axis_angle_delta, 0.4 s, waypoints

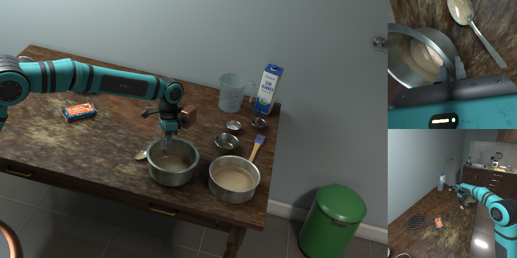R 847 -121 62, -8 -27 -96, 29 91 -28, 14. Camera 140 -1178 1172, 48 62 -62, 84 -52 13

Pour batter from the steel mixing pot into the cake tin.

position: 0.0 0.0 0.0; rotation: -0.95 0.33 0.00 0.5; gripper: 0.0
